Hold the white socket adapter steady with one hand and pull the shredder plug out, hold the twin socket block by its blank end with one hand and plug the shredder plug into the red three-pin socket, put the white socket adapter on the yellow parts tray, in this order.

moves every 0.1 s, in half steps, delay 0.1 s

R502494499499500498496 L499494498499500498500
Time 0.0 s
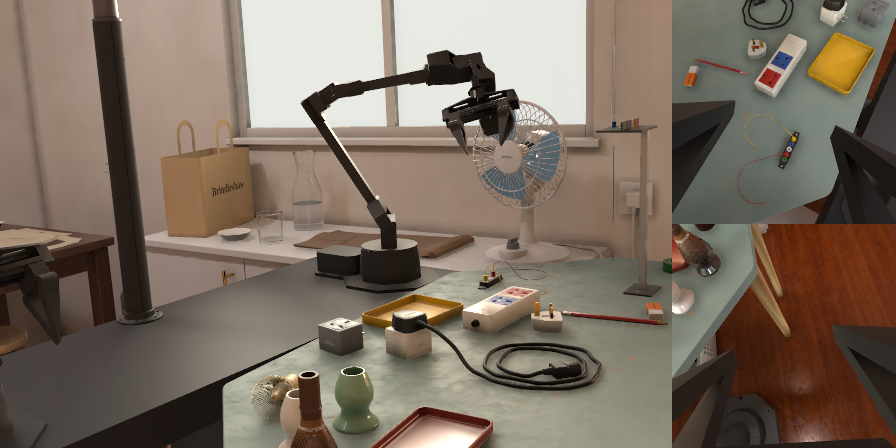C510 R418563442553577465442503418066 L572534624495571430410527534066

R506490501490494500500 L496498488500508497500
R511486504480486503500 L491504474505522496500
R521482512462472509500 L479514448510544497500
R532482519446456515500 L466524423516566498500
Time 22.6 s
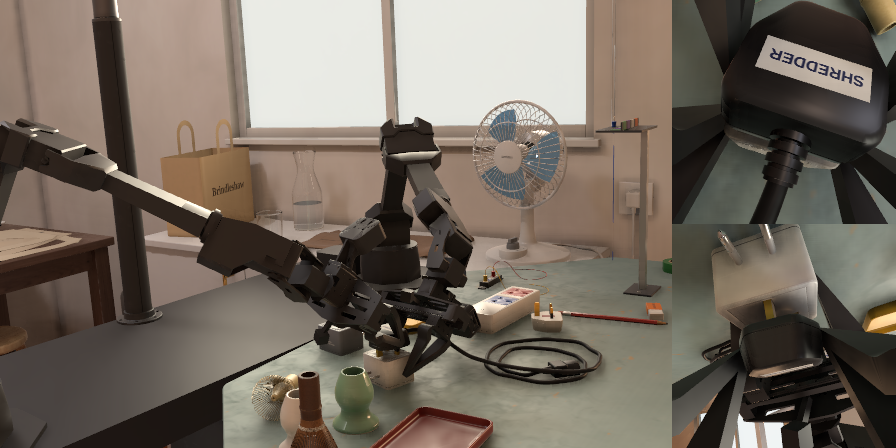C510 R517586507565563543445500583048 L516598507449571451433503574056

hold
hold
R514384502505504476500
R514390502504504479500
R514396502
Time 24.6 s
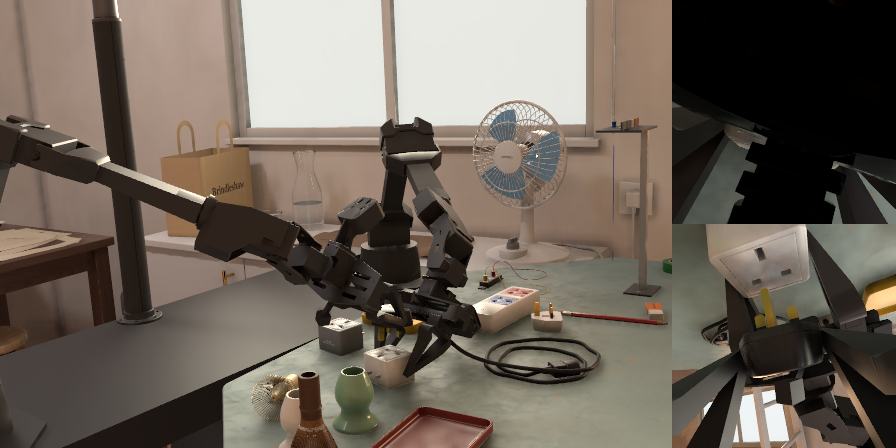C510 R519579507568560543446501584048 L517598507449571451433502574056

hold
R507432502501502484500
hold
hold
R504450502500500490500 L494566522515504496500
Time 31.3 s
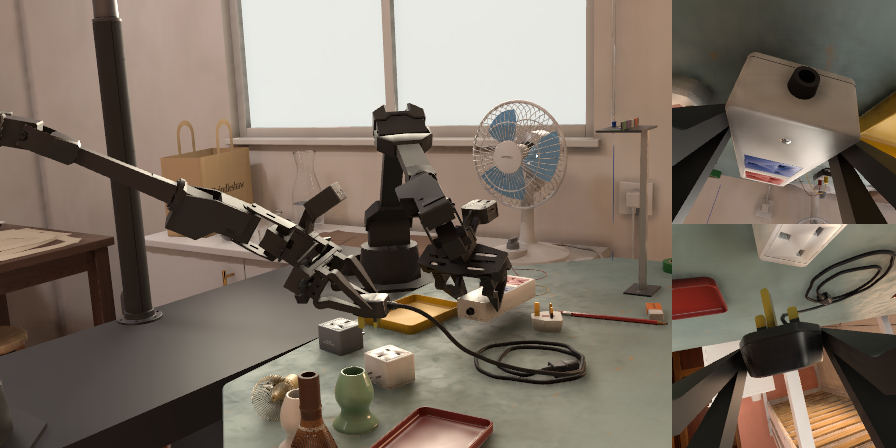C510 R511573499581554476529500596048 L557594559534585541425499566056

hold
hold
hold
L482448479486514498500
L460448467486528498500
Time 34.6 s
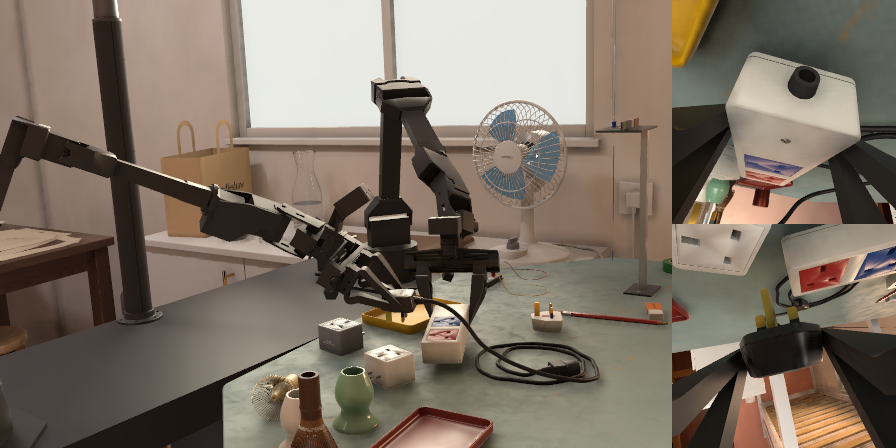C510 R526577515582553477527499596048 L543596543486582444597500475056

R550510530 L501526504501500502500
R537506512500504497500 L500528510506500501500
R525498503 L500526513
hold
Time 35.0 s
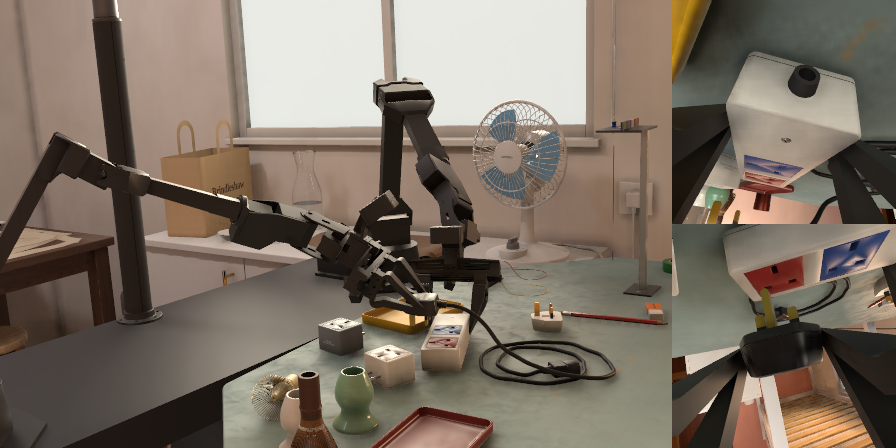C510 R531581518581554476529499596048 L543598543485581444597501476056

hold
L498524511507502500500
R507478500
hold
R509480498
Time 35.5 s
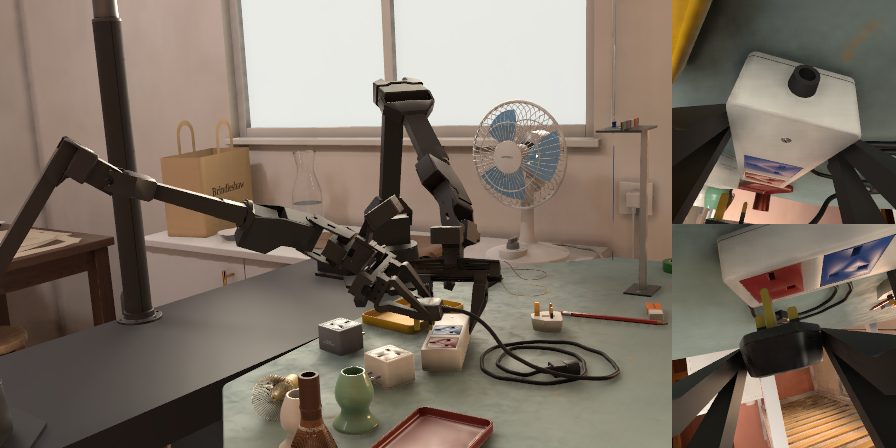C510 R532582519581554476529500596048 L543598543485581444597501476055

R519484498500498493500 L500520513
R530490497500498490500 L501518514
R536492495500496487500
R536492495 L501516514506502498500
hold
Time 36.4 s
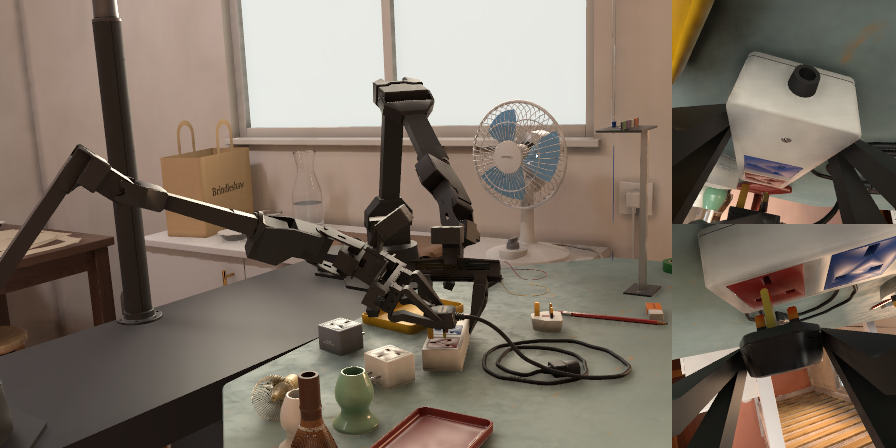C510 R537585518583551477528499596048 L543598543486582444597501477055

R511476502
R513476500
R514478502
hold
hold
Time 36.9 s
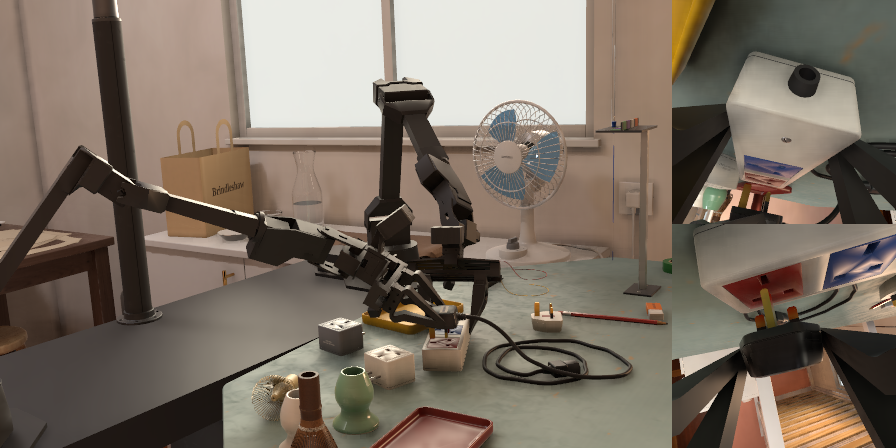C510 R537585518583551477527499596048 L543598543486582444597501477055

L500516513504504499500
hold
R507478500501500494500
hold
hold
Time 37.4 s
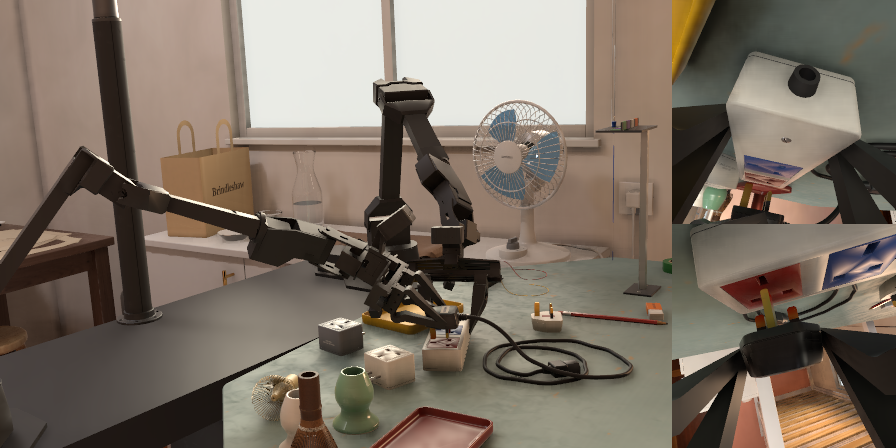C510 R538585518583551477528499596048 L543598543485582444597502477055

R504486499
R503492498500500497500
R503498498499498498500
R500502497
R500502497
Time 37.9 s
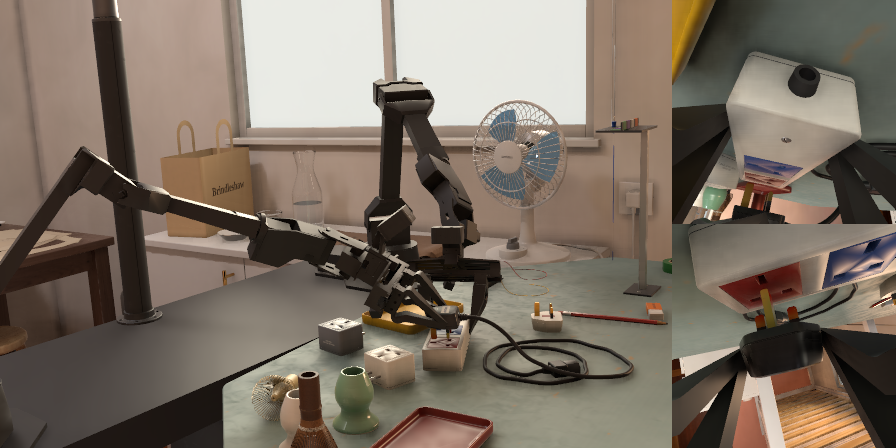C510 R538585518583550477528499596048 L543598543485582444597502477055

R500500497498500501500
hold
hold
hold
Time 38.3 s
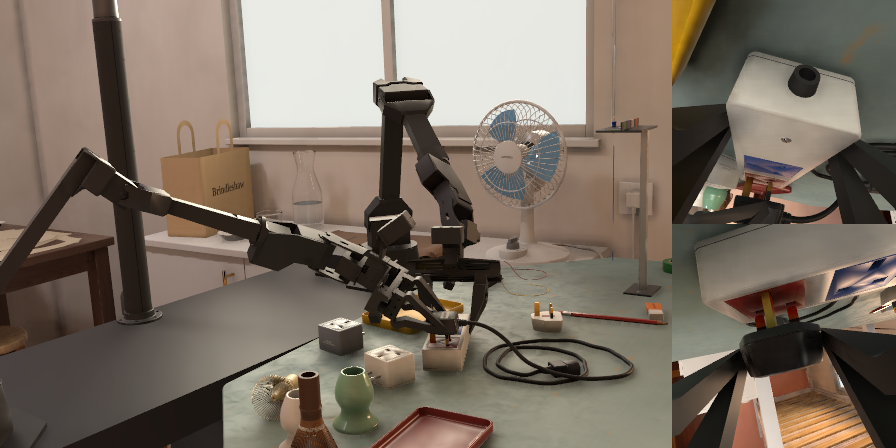C510 R537587518583551477527500596048 L543598543485582444597501477055

hold
R499510496498500501500
R495532496499502506500
R489552496500502510500
R482568493499502516500
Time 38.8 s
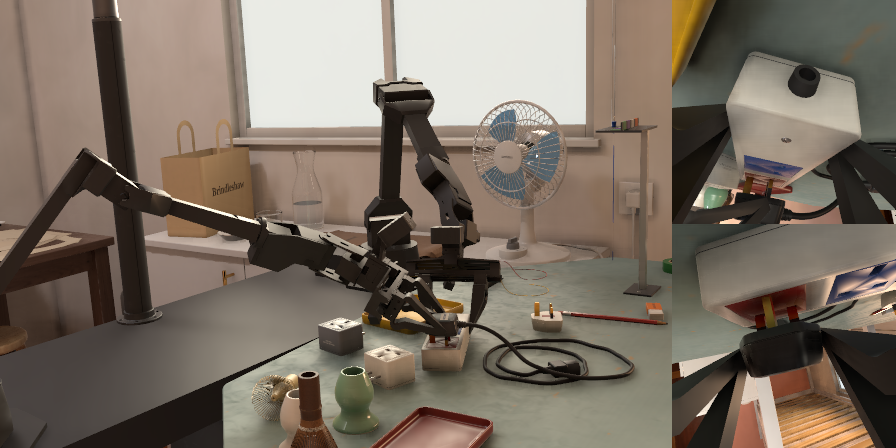C510 R537588518582552477527500596048 L543598543485582444597501476055

R478580494499502518500
R474596495498502521500
R474598495492500523500
R474596495488500524500
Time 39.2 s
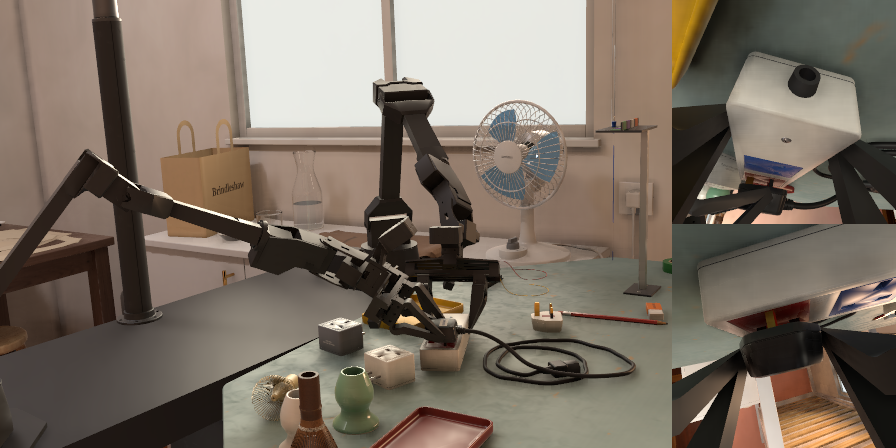C510 R537590518581553477527499596048 L542598543485582444597501475055

R474594495497502520500
R474592492508506517500
R477594492499502518500
R476592495488500521500
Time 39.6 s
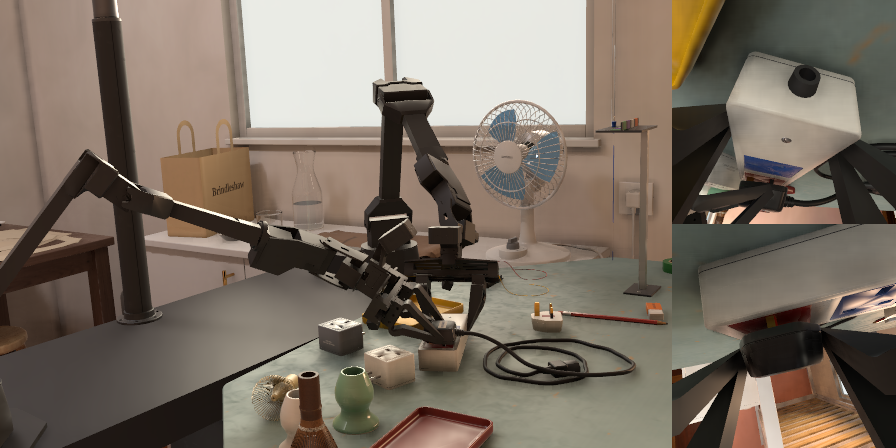C510 R536591518581554477528498596048 L542598543485582444597502476056

R475590494494502519500
R477592493505504516500
R478592494497502520500
R478592497488498521500
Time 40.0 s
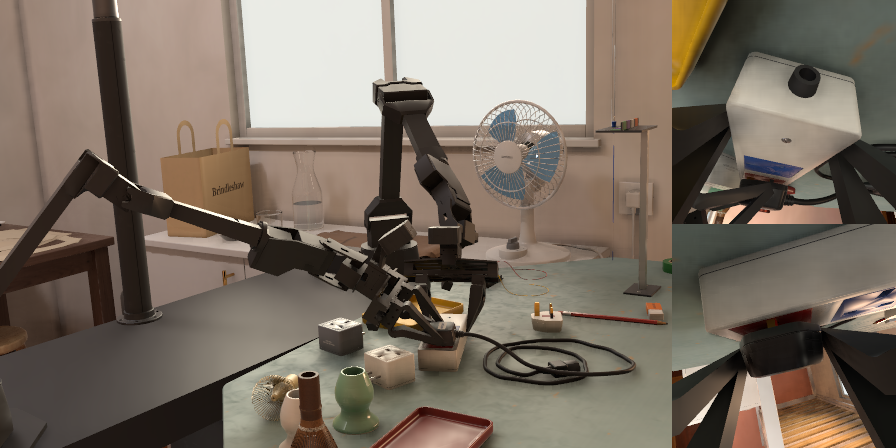C510 R536591518581554478528499596048 L542598543485582444597502476056

R476592495494502519500
R477592493505504516500
R478594494497502520500
R478594497488500521500
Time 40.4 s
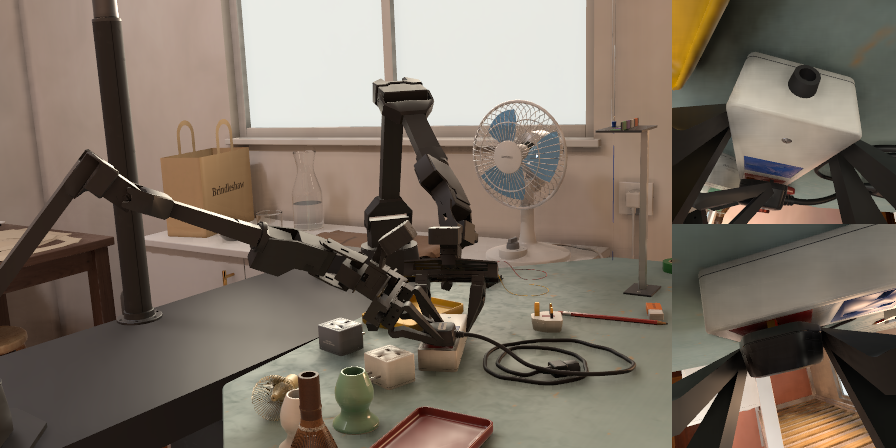C510 R536591518581554478527499596048 L542598543485582444597502476055

R478594494494502519500
R477594493505504516500
R478596494497502520500
R478596494488500521500
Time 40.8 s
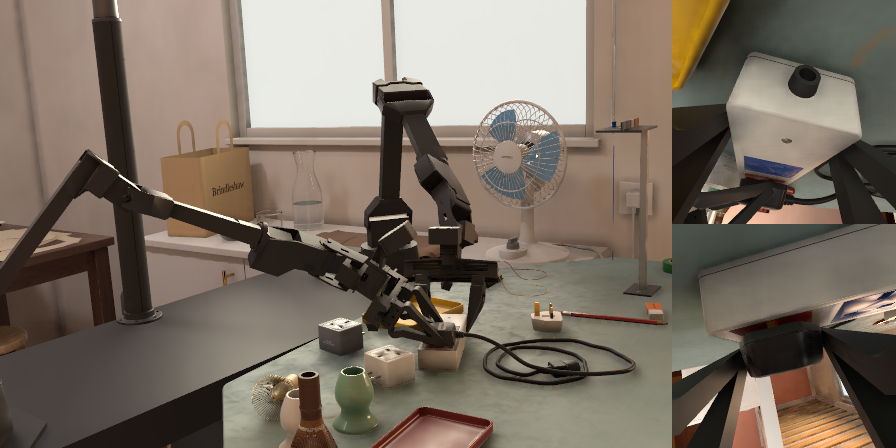C510 R536591518581554478527499596048 L542598543484582445597502476055

R477594493496502521500
R476594491506506518500
R476594491505504516500
R477594492499502518500
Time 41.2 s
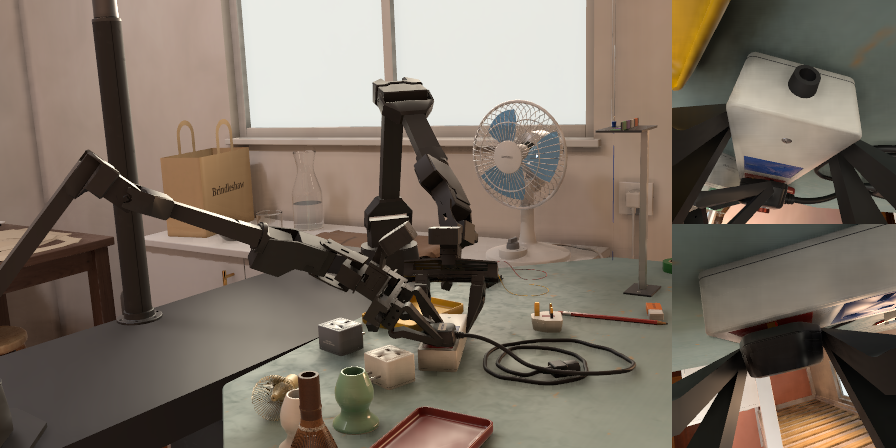C510 R536592518581555478528498596048 L542598543484582445597502476055

R477594493494502519500
R477594493493502520500
hold
hold
R474606495494502519500
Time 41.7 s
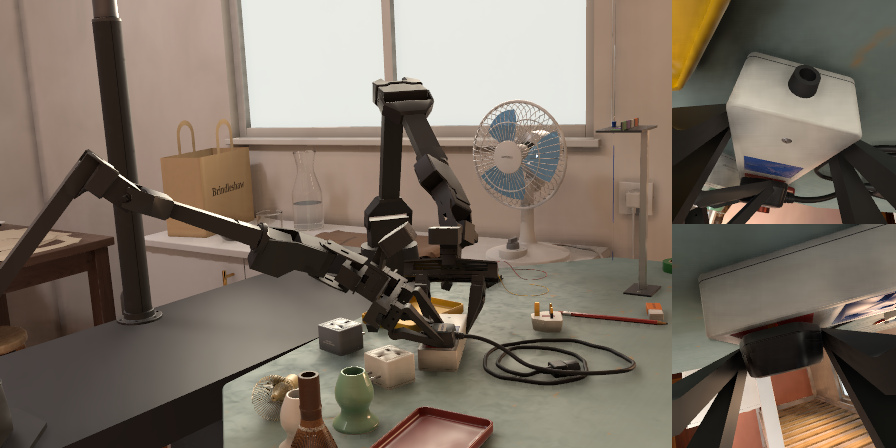C510 R536592518581555478527499596048 L542598543484582444597502476055

R469618496
R468622497488500521500
R468622497485498524500
R466622495497502522500
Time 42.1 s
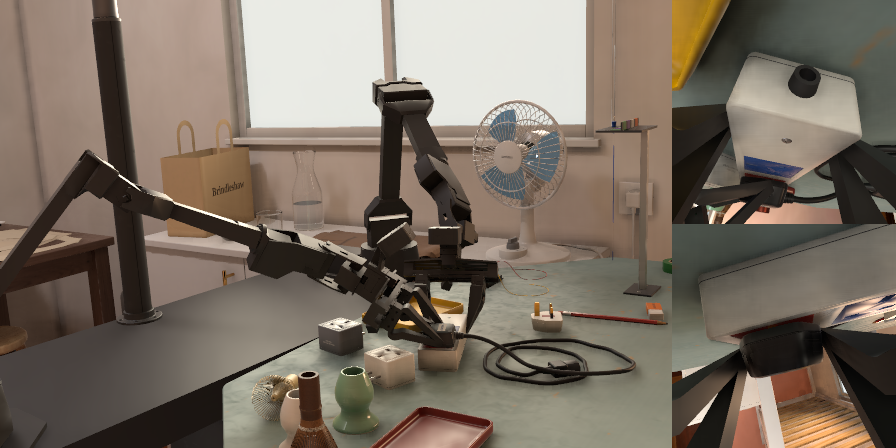C510 R536592518582553477527500596048 L542598543484582445597502476055

R466622495507504520500
R466624495500502523500
R468622497488498527500
R466620495495502524500
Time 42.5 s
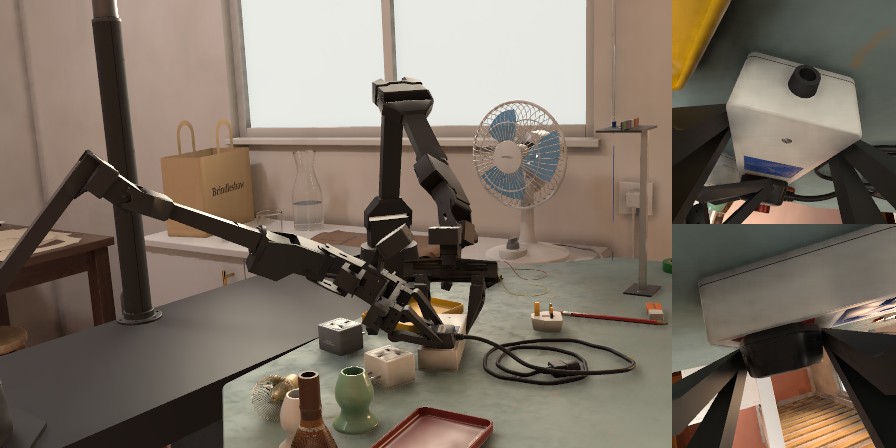C510 R536592518582553478527499596049 L542598543484582445597502476055

R466622495507504522500
R466622495504504522500
R466622495498504524500
hold
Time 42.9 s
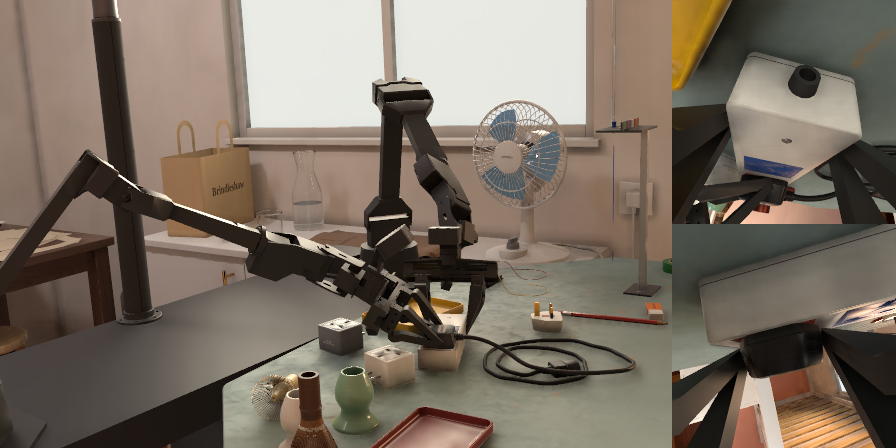C510 R536592518582552478527499596048 L542598543485582445597502476055

R466622495497504525500
hold
hold
R476590498499502518500 L505524516509502498500
R484556499498502511500 L501532522510502500500
R493520500499500506500 L501534524
R498484501500500497500
R506448501501498492500
R508418501502498486500
R511410502502498483500
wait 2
R507436500502498489500 L504502509502500499500
R504458499502500493500 L505474496495500496500
R503464498 L507468492492500496500
R503464498501500494514 L507468492492500496511
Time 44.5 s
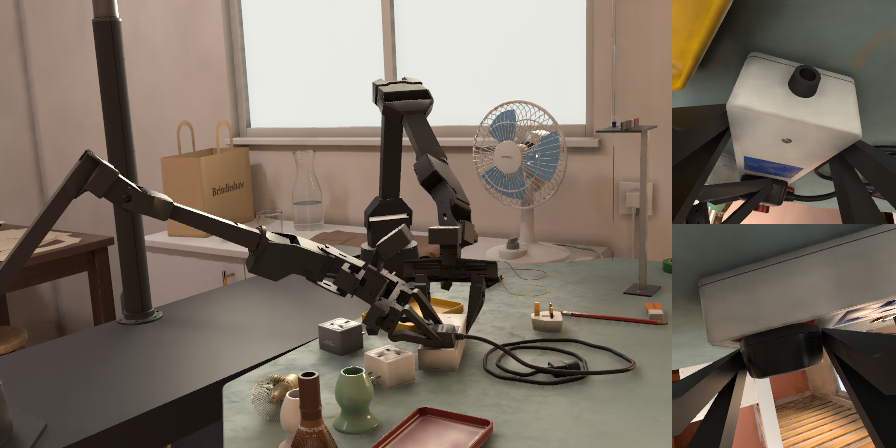C510 R536592518582552478527499596051 L542598543485582444597502476055

hold
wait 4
R491448502502498493500 L506448498492496499500
R476432508502496493500 L506424505492490499500
R448408514502494493500 L505388514492478503500
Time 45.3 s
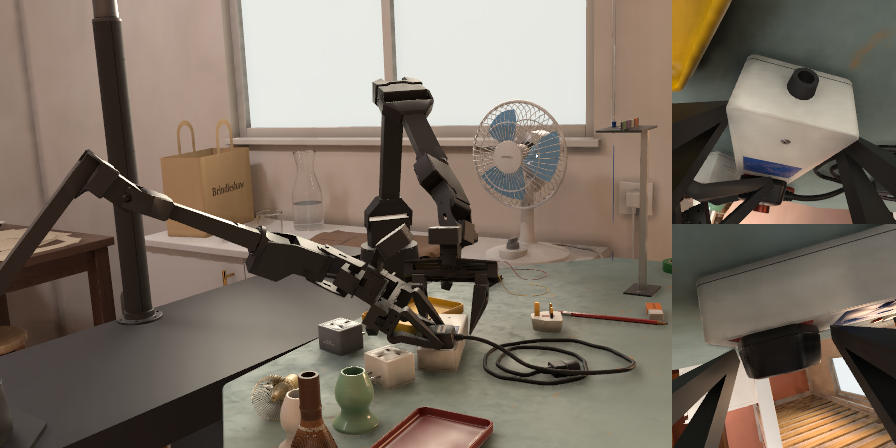C510 R535592518582553478526500596062 L542597544485582445598502478066

R423386521502490493500 L500364520494470505500
R404366512501490492500 L485376514501466504500
R394360495 L469402499505466504500
R391370472503496490500 L445428467510470500500
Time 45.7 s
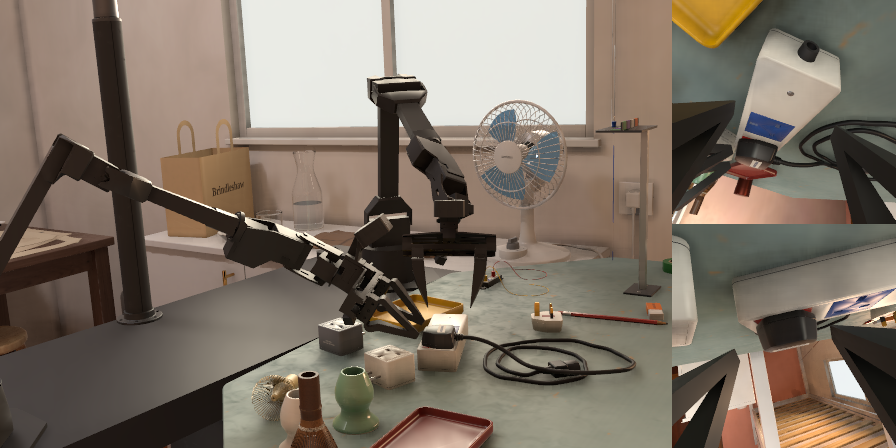C510 R524585520582554480523501597062 L542585547491583445600507495066

R389380453504500492500 L421444442508472497500
R390388440504502492500 L404458422505472494500
R391394435504504489500 L396482413506470491500
R391400429 L394490410499466488500
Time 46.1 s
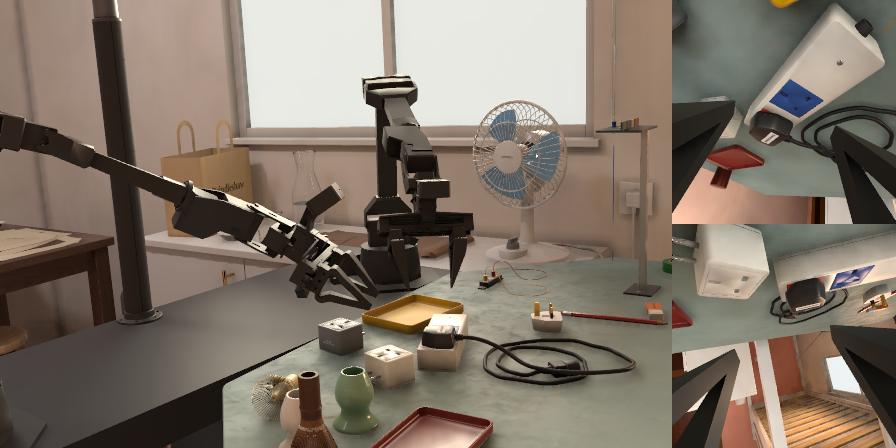C510 R505571513582554481522501597062 L528579538502587451598507517066

R390404428505506486500 L396490408493462488500
R387412427505506486500 L397490407485458486500
R384420427506506485500 L403492405478454487500
R380430425505508484500 L429498416475458487500
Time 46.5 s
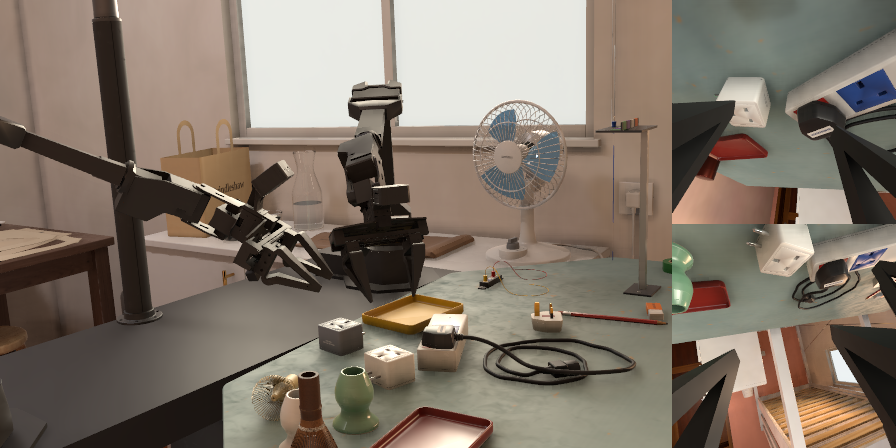C510 R488562503583551479525499597062 L513580525519585450592503540066

R380440425505508484500 L458502431476462488500
R394448432505508484500 L487502450481472492500
R411456442505506486500 L503500465485478494500
R433464455503506488500 L507494477
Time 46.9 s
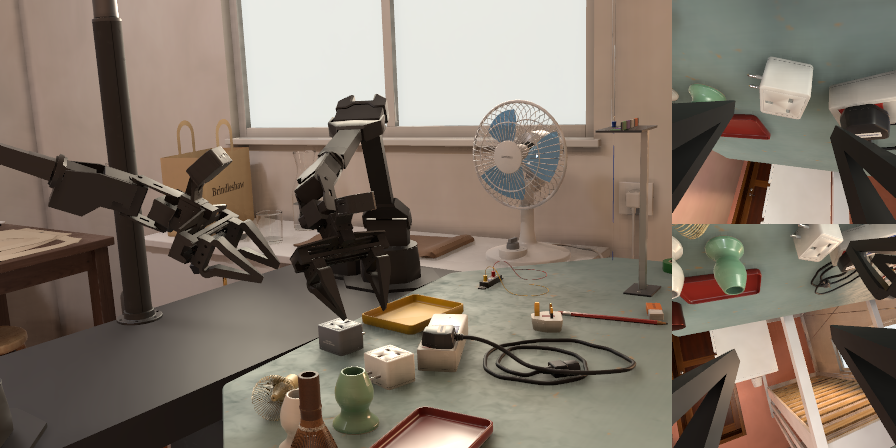C510 R472556493585547477528495596062 L508583517532579447583503556066

R452472466503504490500
R469478479
L498482491
hold
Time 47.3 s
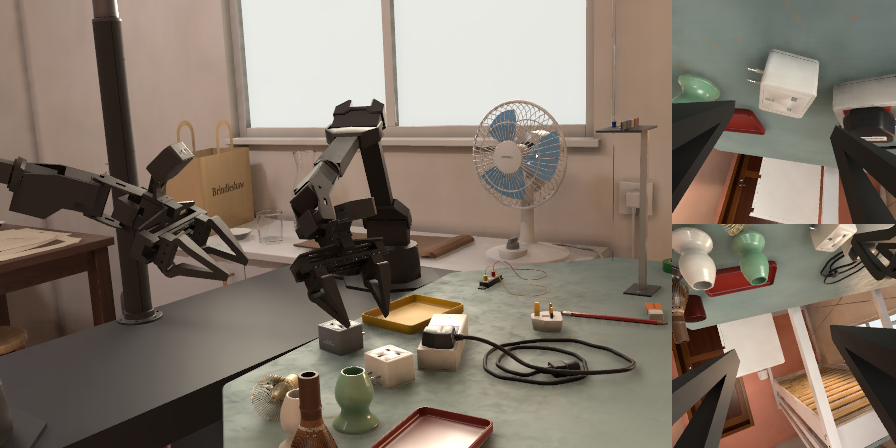C510 R467555489586545476529494595062 L509584516535578447582503558066

hold
L504492489
L512504483
L520522470
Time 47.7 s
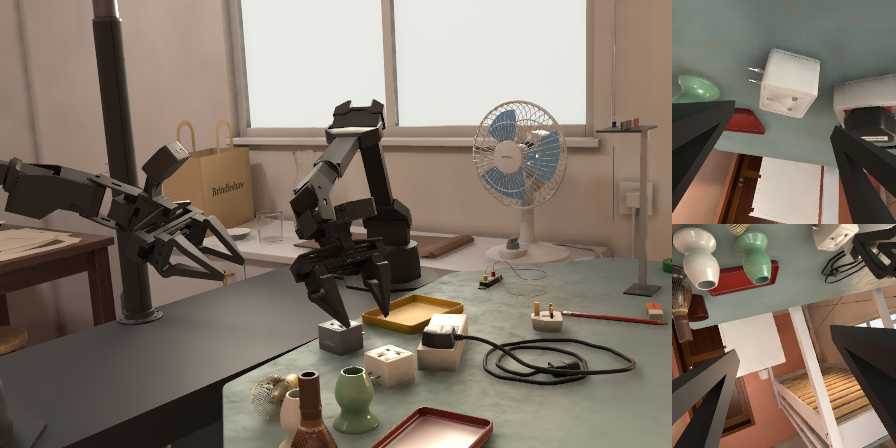C510 R466555489586545476530494595062 L509584516535578447582503558066

L527534457494500499500
L529536453
L529530455
L522520463
